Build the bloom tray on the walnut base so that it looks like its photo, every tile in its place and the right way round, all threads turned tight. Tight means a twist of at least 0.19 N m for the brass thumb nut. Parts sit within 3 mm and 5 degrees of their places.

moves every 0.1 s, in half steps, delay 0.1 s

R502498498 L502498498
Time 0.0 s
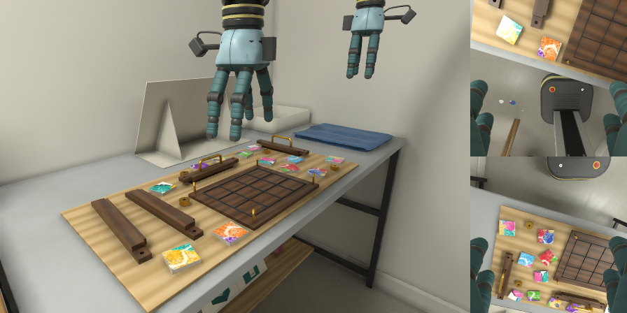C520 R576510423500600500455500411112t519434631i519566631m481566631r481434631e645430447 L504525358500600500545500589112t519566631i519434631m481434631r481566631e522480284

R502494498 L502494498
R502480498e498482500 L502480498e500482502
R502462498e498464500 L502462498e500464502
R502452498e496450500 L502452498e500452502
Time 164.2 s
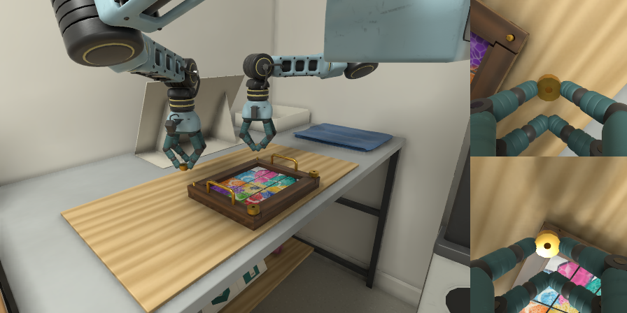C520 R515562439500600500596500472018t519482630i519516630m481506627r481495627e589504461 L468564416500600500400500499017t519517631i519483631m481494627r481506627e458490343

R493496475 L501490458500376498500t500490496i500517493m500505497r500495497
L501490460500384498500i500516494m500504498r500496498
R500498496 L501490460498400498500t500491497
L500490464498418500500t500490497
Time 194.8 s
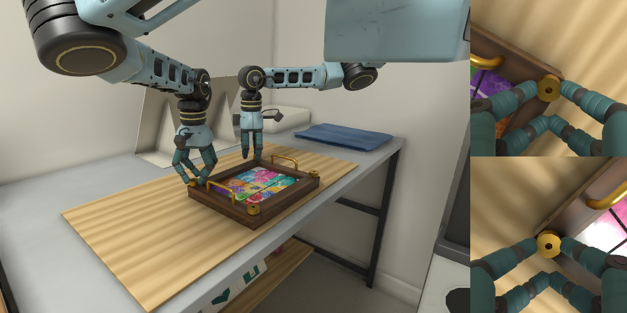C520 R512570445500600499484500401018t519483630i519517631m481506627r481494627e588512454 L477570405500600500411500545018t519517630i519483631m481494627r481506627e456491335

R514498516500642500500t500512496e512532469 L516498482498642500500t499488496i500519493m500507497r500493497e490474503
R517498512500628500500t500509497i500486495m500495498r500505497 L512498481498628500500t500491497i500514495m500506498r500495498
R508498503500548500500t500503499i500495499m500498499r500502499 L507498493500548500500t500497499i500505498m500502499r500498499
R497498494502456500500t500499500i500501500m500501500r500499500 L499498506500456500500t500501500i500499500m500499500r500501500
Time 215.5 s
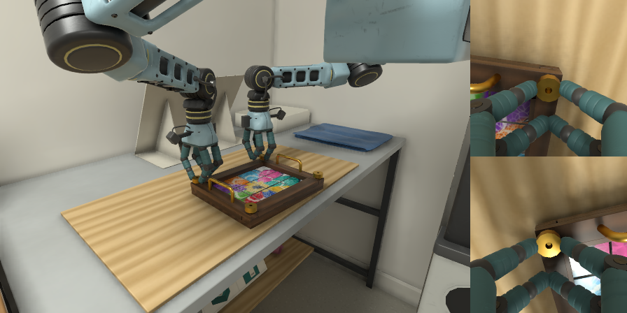C520 R517570443500600500545500411017t518484631i519517631m481505627r481494627e592509458 L479570408500600500424500565017t519516631i519483631m481495627r481505627e457491339

R502498502500522500500i498475488 Li503528485
R502498500502520500500i498475488 Li504528485
R502500500502520500500i498475488r500512493 Li504528485
R502500502500520500500i498475488 Li504528485
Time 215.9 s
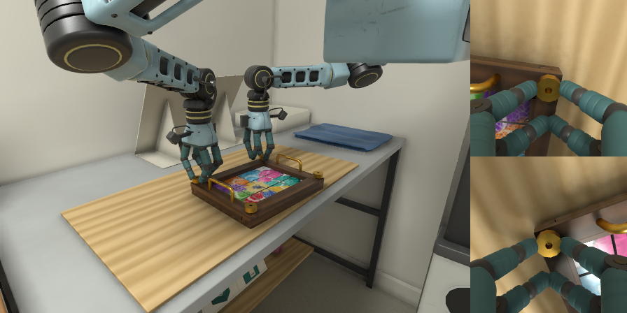C520 R517570443500600500536500407017t518484631i519517631m481506627r481495627e592509457 L479570408500600500424500565017t519516631i519483631m481495627r481505627e457491339

R502498502500520500500i498475488 Li504528485
R502498500500516502500i498475488 Li504528485
R502498500500512502500i498475488 Li504528485
R502498500500508500500i497475488 Li504528485
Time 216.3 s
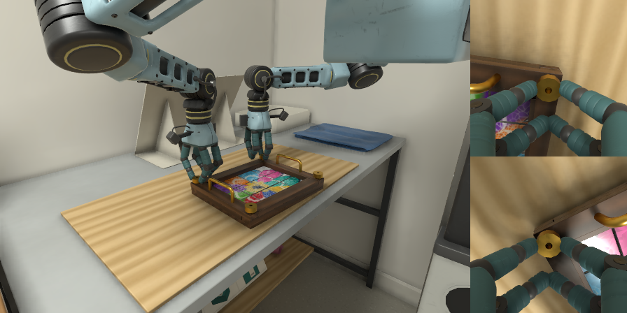C520 R517570444500600500526500403017t518484631i519517631m481506627r481495627e592510457 L479570408500600500424500565017t519516631i519483631m481495627r481505627e457491339

R502500498500508500500i497475488 Li504528485
R502500498500508500500i497475488 Li504528485
R502498498500508500500i497475488 Li504528485
R502498500500510500500i497475488 Li504528485
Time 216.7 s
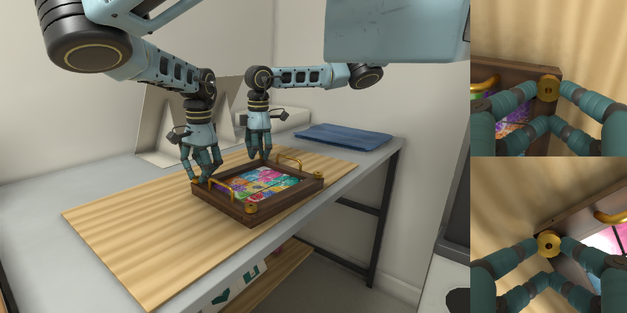C520 R517570444500600500522500402017t518484631i519517631m481506627r481495627e592510457 L479570408500600500424500565017t519516631i519483631m481495627r481505627e457491339

R500498500500512500500i497475487 Li504528485
R500498500500514500500i497475487 Li504528485
R502498500500514500500i497475487 Li504528485
R502498500502514500500i497475488 Li505528485
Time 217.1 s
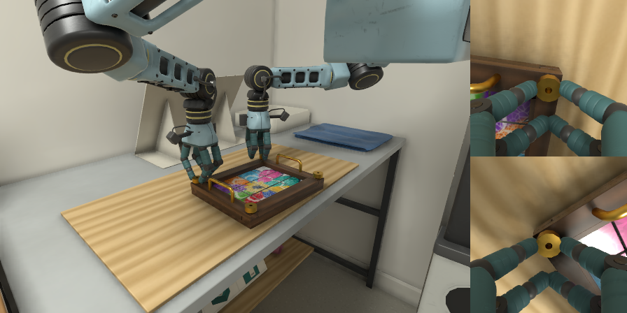C520 R517570444500600500515500401017t518484631i519517631m481506627r481495627e592510456 L480570408500600500424500565017t519516631i519483631m481495627r481505627e457491339

R502498500502518500500i497474488m500487493r500513493 Li505528485
R502498502500526500500i497474488 Li505528485
R502500504500534500500i497474488 Li505528485
R502500504500540500500i496474487 Li505528485
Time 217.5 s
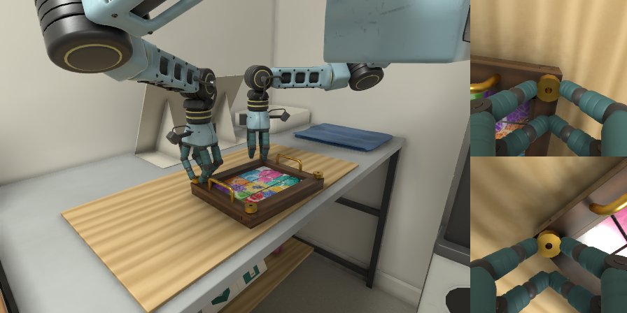C520 R517570445500600500501500400017t518484631i519517631m481506627r481495627e592511456 L480570408500600500424500565017t519516631i519483631m481495627r481505627e457491339

R502498504500538500500i496474487 Li505528485
R502498502500530500500i496474487 Li505528485
R502498502500522500500i496474487 Li505528485
R502498500500516500500i496474487 Li505528485
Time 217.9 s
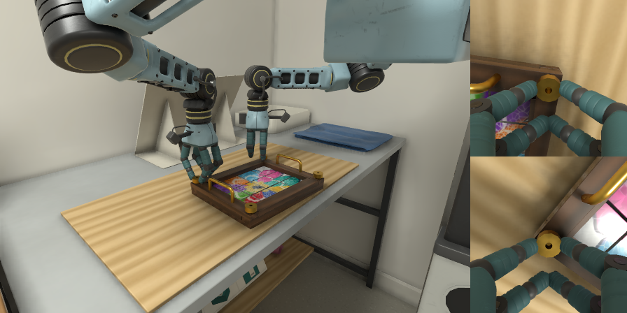C520 R517570446500600500482500402017t518484631i519517631m481506627r481495627e592512455 L480570408500600500424500565017t519516631i519483630m481495627r481505627e457491339

R502498498500500500500i496474487 L502498498500500500500i505528485
Ri496474487 Lt499482492i505528485
Ri496474487 Li505528485
Ri496474487 Li505528485
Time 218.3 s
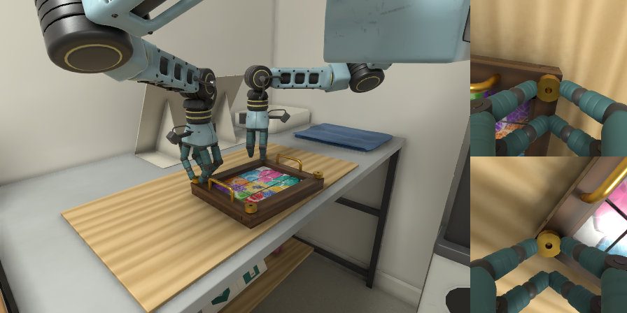C520 R517570446501600500483500401017t518484631i519517631m481506627r481495627e592512455 L479570408501600500423500564017t519516630i519483630m481495627r481505627e457491339

Ri495474487 Li505528485
Rt501516494i497475489m500488494r500512494 Lt499482493i504528486m500514492
R502498498500498500500t501508497i498488495m500494497r500506497 L502498498500498500500t499491497i503514495m500507497r500493497
R500498496502492502500t500499500i500501500m500501500r500499500 L502498500500492502500t500501500i500499500m500499500r500501500
R500498496502488502500t500498500i500502500m500502500r500498500 L502498500500488502500t500502500i500498500m500498500r500502500
R501498494500484500500i500501500r500499500 L500498500500484500500i500499500
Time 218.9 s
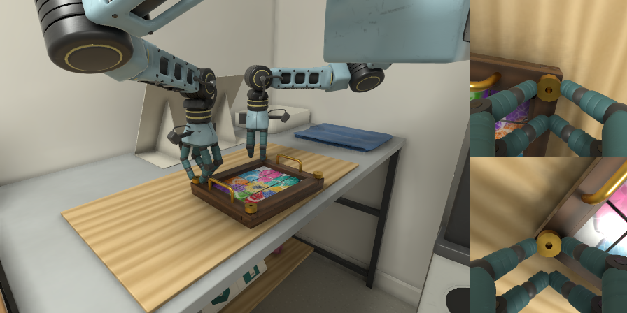C520 R516570446500600500487500401021t518482631i519519631m481507627r481493627e593512455 L480570408500600500421500561021t519519631i519481631m481493627r481507627e457491339

R502486496500488500500t500499500i500501500m500501500r500499500 L500488500500488500500i500499500r500501500
R502468496500492500500t500496500i500504500m500506501r500494501 L500470500500492500500t500503500i500496500m500495501r500505501
R509448493500482500500t501492500i500506500m500513502r500487502 L507444493t500507500i500493500m500487502r500513502
R518434484500460500500t501494500i500505500m500514503r500486503 L518420480t499506500i500495500m500486503r500514503
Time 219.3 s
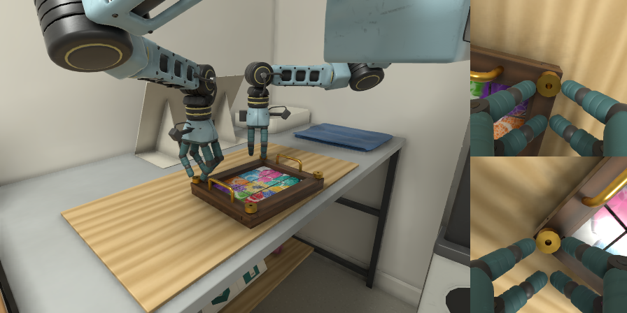C520 R517566445500600500493500400026t518479631i519521631m481511628r481489628e593511456 L479567409500600500418500557025t519521631i519479631m481490628r481510628e457491339

R531438473500428500500t501498500m500511502r500489502 L542422455m500488503r500512503
R542454465500398500500m500507502r500493502 L567444423
R547474459500376498500r500496501 L589470398m500496501r500504501
R547488461500366498500 L600488387
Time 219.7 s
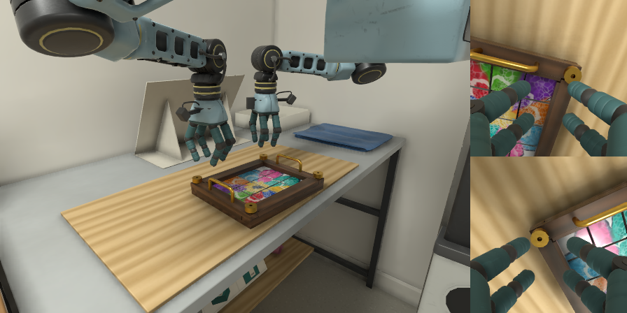C520 R523557440499600501546501411034t519475631i519525631m481524631r481476631e597505461 L489554398499600501417499556034t518526631i519475631m481477631r481523631e454486331

R545496463500364498500 L600498389e497510459
R542500467500366498500m500501500 L593502396m500499500r500501500e502514470
R540500466500366498500 L579512411e505518476
R538500468500366498500 L563524429e508524483
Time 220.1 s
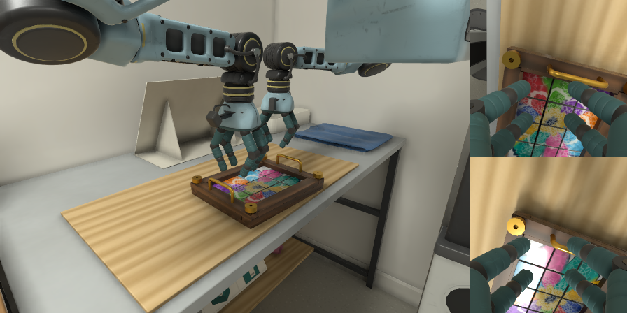C520 R530556434499600501596501474034t519475631i519525631m481525631r481476631e601501464 L505555380499600501417499556034t518526631i519475631m481476631r481524631e454489325

R538500468500364498500 L542534453e507522491
R538500468498364498500 L523536475
R538500470498366498500 L509526489
R538498470498366498500 L502514496
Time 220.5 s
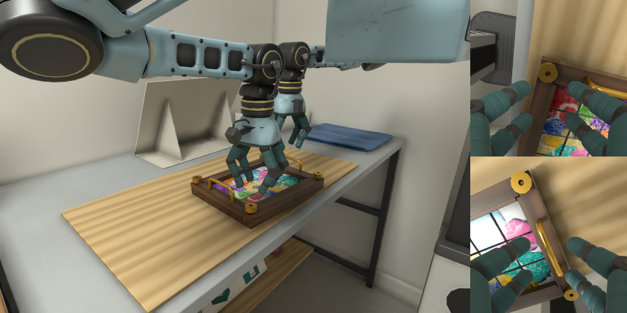C520 R537556429500600501585500553034t519475631i519525631m481525631r481476631e603497466 L511560374500600500417500556034t518526631i519475631m481475631r481525631e455492324

R538498468500366500500
R540500466500366500500
R540500464500366500500
R542500465500364498500
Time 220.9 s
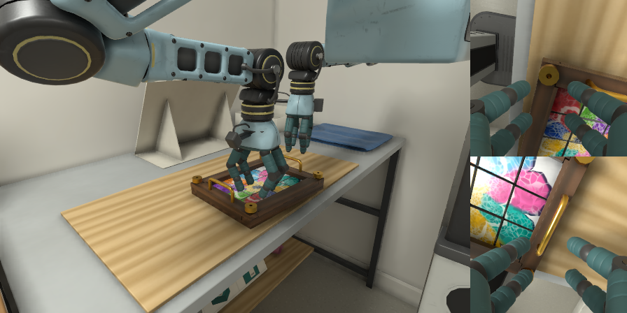C520 R544556423499600501520499598034t519475631i519525631m481525631r481476631e605493468 L511561374500600500417500556034t518526631i519475631m481475631r481525631e455493324

R540500464500370498500
R538502464500378498500
R538506466498392498500
R540512466498410498500
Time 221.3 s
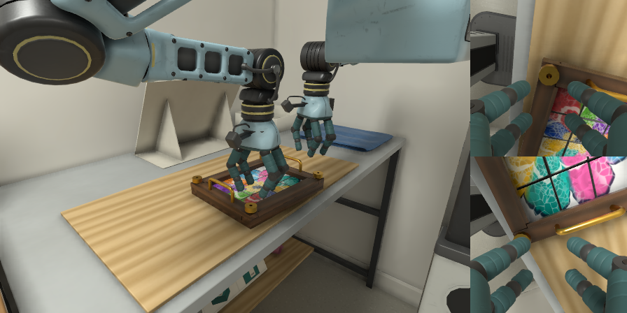C520 R550557417500600501448499585034t519475631i519525631m481525631r481476631e606491468 L511561374500600500417500556034t518526631i519475631m481475631r481525631e455493324

R533518474500436500500
R524524481500464500500
R513522489500484500500
hold
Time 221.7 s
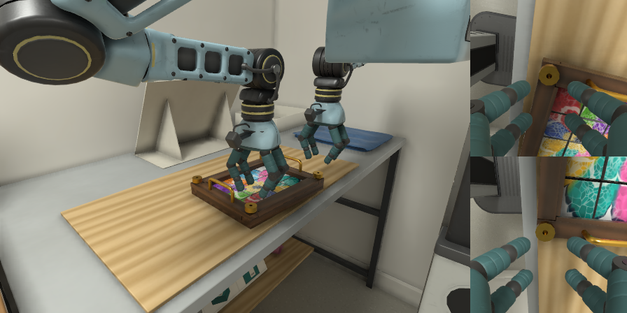C520 R555560414500600501425499566034t519475631i519525631m481525631r481476631e607492468 L511561374500600500417500556034t518526631i519475631m481475631r481525631e455492324

hold
R502500498
hold
Rt500501500i500499500m500499500 Lt500499500i500501500m500501500r500499500
R502504498 L500504498t500498499i500504499m500504499r500496499
R500512498 L500514498t500494499i500509498m500509498r500491498
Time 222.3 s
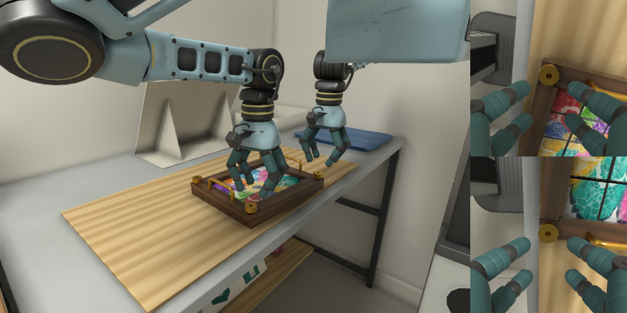C520 R555561414500600500425499566033t519476631i519525631m481525631r481476631e607492468 L511561374500600500417500556032t518525631i519476631m481476631r481524631e455493324

R500522498 L500524498t500498500i500503500m500503500r500497500
R502530500 L500530498t500501501i500497501m500497501r500503501
R502532500500500500500 L500530498i500495501
R502530498t500501500i500498500m500499500r500501500 L502528498t500500501i500500501m500499501r500501501
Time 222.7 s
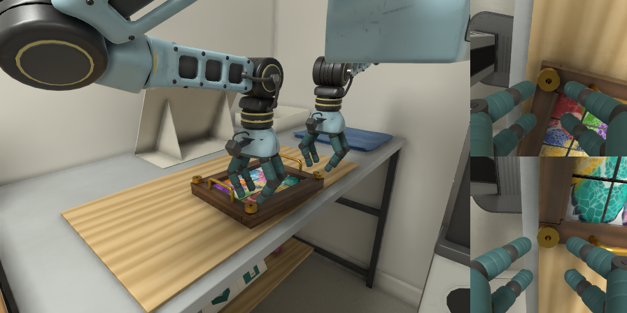C520 R555566414500600500425500566032t519476631i519524631m481524631r481476631e607494467 L510566374500600500417500556030t518523631i519477631m481478631r481522631e456494323

R502524498t500511500i500489500m500489500r500511500 L502524498t500490500i500507500m500506500r500495500
R502518498t500507498i500489497m500490497r500510497 L500518498i500510500m500510500
Rt500504500i500495500m500496500r500504500 L500512498t500494500i500505500m500505500r500494500
R500506498t500499500i500500499m500496501r500504501 Lt500500499i500499500m500505500r500495500
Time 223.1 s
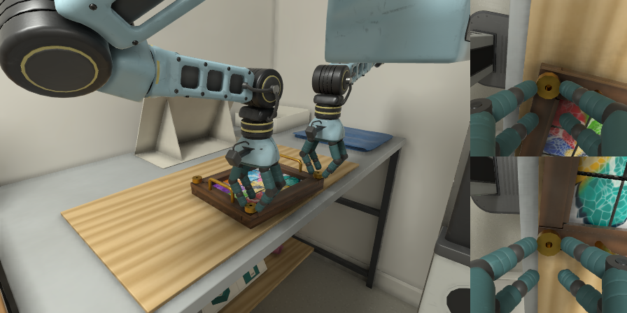C520 R555569414500600500425500566021t519482631i519519631m481516630r481484630e607495467 L510569374500600500417500556020t518518632i519482632m481484631r481518631e457496323

Rm500498501r500502501 Lt500497499i500503499m500501500r500499500
Rt500501499i500498499m500498500 Lt500488496i500517494m500514495r500487495
Rt500511496i500483494m500486494r500513494 Lt500480492i500528487m500524487r500476488
Rt500520491i500470486m500474485r500526485 Lt500477489i500533482m500527483r500473484
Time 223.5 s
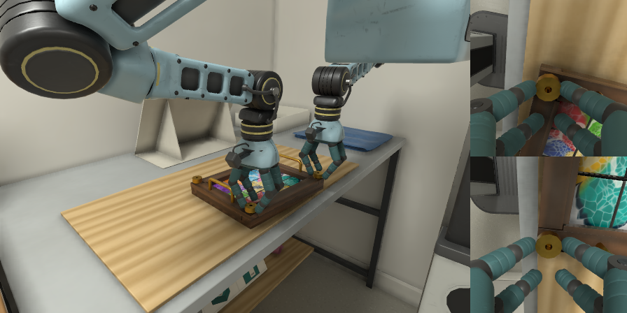C520 R555570414500600500425500566022t519481631i519519631m481514631r481486631e607495467 L510570374500600500417500556018t518517631i519482631m481491629r481510629e457496323

Rt500525488i500464479m500469480r500531480 Lt500480491i500530485m500517490r500483490
Ri500465480m500477485r500523485 Lt500482492i500527487m500513493r500487493
R504498496500522500500i500465480r500523485 L505498495500522500500t500483493i500526488m500512494r500488494
R507498493500554500500 L509500491500554500500i500525488m500512494r500489494
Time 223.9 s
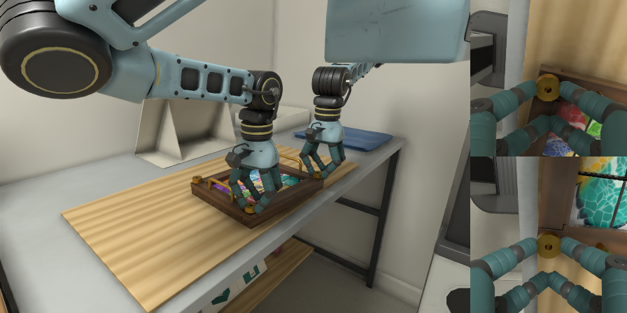C520 R555570414500600500427500568017t519483630i519517630m481505627r481495627e607495466 L510570374500600500419500559017t518516631i519483631m481495627r481506627e457496323

R509496489500582500500 L512500487500582500500t500484493i500524489m500511494
R510496485500596500500 L512500485500594500500e489474521
R508498485500600500500 L510498483500598500500e489472521
R504498482500600500500 L508498483500600500500e489470521
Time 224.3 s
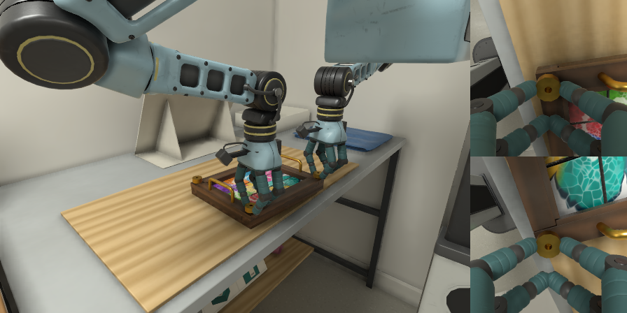C520 R557570412500600500471500596017t519483630i519517630m481505627r481495627e609499464 L512570372500600500459500591017t518516631i519483631m481495627r481506627e455492326

R502498482500600500500 L506500481500600500500e490470519
R500498482500600502500 L502500480500600500500
R498498484500600502500 L500500482500600500500
R496498483500600502500 L496498481500600500500
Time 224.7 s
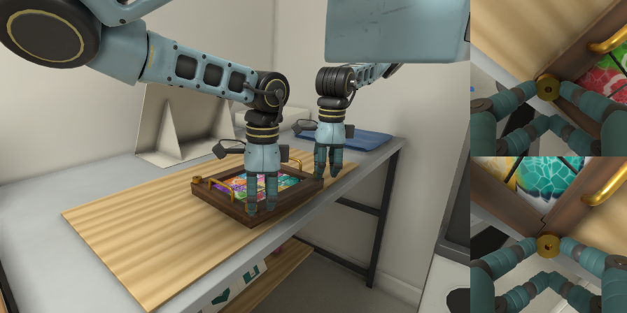C520 R557570409500600500531500595017t519483630i519517630m481505627r481495627e611504461 L513570369500600500519500598017t518516631i519483631m481495627r481506627e454487329

R494498485502600500500 L494498483500600500500
R492498485502598500500 L492500483500598502500e493462521
R491496489500586500500 L491500487500586502500
R493496491500568500500 L493498489500568502500
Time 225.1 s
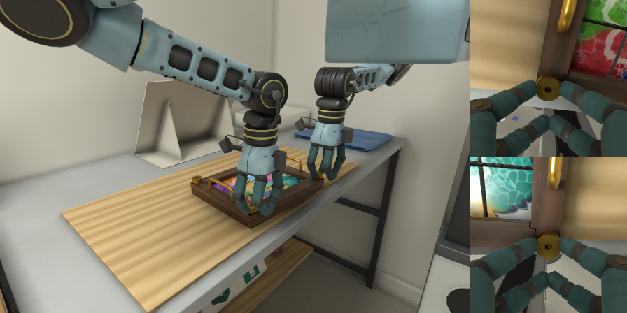C520 R555570407500600500574499567017t519483630i519517630m481505627r481495627e612508458 L512570367500600501566499576017t518516631i519483631m481495627r481506627e453483331

R495498493500554500500 L495498493498552500500e497492494
R495498493502546502500 L495498493498544500500
R495498495502542502500 L495500495500542500500e498502486
R495498495502542502500 L495500495500542500500e498504484
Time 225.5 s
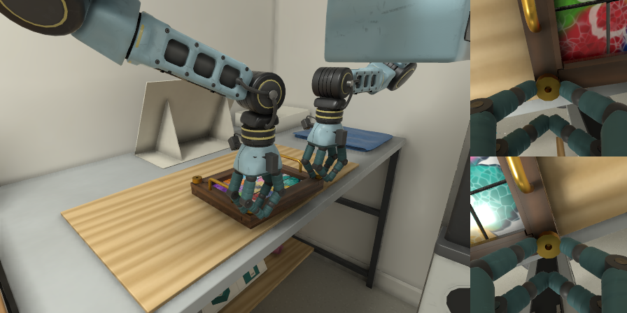C520 R554570406500600500593500536017t519483630i519517630m481505627r481495627e613511454 L510570366500600500588500547017t518516631i519483631m481495627r481506627e452480332

R494496497500542500500 L495498495500542500500
R494496497500542500500t500523489m500478486r500522486 L495498495500542500500e497500488
R494498497500542500500 L495500495502542500500e500504486
R494498497502542500500 L494500497502542500500
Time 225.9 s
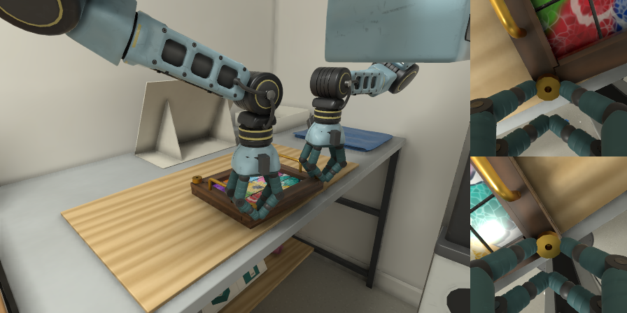C520 R553570406501600500599500512018t518483630i519517631m481505627r481495627e613513452 L509570365500600500597500523017t519516631i519483631m481495627r481506627e452480329

R494498497502544500500e499508492 L494498497500542500500t500484494i500525488e499502488
R494498497500544502500 L494498497500542500500e500504486
R496498500500538502500 L494498497500536500500
R496498498500528500500 L496500500500526500500
